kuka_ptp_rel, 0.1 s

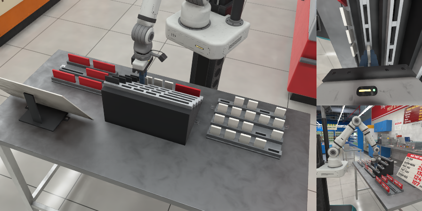R joints -8 33 117 1 30 78, 525 71 83, 0 1 -100, 94 34 1, 7. Torso joints 533. Base. Camera 1303 768 957, -56 -44 -70, -64 77 3

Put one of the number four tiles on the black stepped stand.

GRIP(19.1)
